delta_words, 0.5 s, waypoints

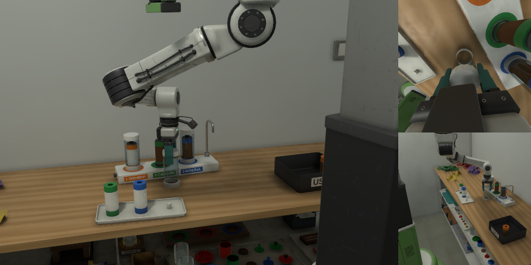R -111 504 1384, 0 100 0, 10 0 99, 58. Base. Camera 613, 0 28 96, 100 2 0

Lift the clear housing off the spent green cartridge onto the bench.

R left 1 down 3 cw 2 open 15 B500500500
